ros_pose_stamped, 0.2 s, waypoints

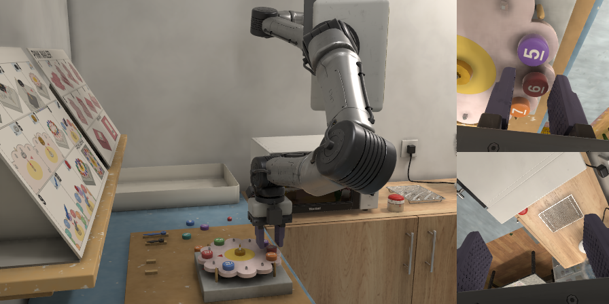R 48 -622 488, 0 0 -100, 0 -100 0, 94. L 160 308 99, 0 0 -100, -89 -45 0, 36. Base. Camera -22 1325 542, 26 -94 -21, -96 -27 -1
right_pose: {position: {x: 0.0475, y: -0.6223, z: 0.4879}, orientation: {x: -1.000, y: 0.000, z: 0.000, w: 0.000}}
right_gripper: {position: 0.0940}
left_pose: {position: {x: 0.1603, y: 0.3080, z: 0.0989}, orientation: {x: 0.853, y: -0.522, z: -0.001, w: 0.000}}
left_gripper: {position: 0.0356}
base: {forward: 0.0000, left: 0.0000, turn_left: 0.000}

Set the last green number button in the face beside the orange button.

right_pose: {position: {x: 0.0479, y: -0.6224, z: 0.4880}, orientation: {x: -1.000, y: 0.000, z: 0.000, w: 0.000}}
left_pose: {position: {x: 0.1913, y: 0.2888, z: 0.1067}, orientation: {x: 0.833, y: -0.554, z: -0.001, w: 0.000}}
